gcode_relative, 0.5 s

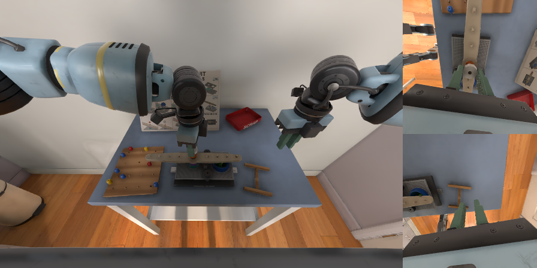R 447 -262 162, 0 0 -100, 11 -99 0, 21. L 447 29 142, 1 0 -100, 99 -16 1, 31. Base. Head 0 46. Camera 179 0 486, 69 0 -72, 0 -100 0

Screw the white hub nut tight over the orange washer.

T2 G91 G1 X0.3 Y-0.4 Z-8.3 A0.5 B0.0 C0.0 S26.6
